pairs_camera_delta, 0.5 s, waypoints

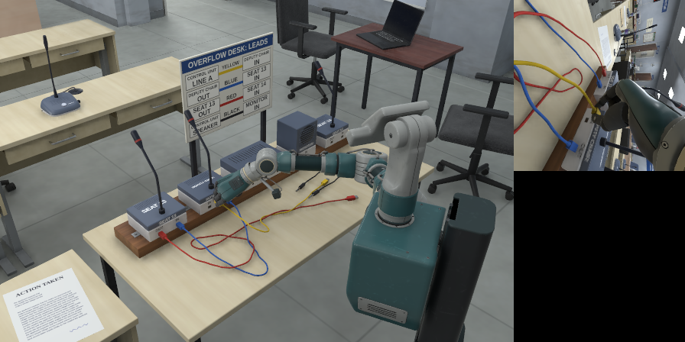R -118 103 1696, -43 41 81, -72 38 -58, 3, tips 15 35 125, 17 59 126, 6 45 63, -10 43 56, -22 42 51. Base. Camera 1128, 0 -84 -55

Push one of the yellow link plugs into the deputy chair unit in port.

position x=-12 y=+33 z=+37 rotation rx=-3.1 ry=-1.7 rz=+5.9 grip=-3 thumb thumb_x=+5 thumb_y=+27 thumb_z=-11 index index_x=+4 index_y=-28 index_z=-12 middle middle_x=+0 middle_y=+0 middle_z=+0 ring ring_x=+0 ring_y=+0 ring_z=+0 little little_x=+1 little_y=-1 little_z=+1
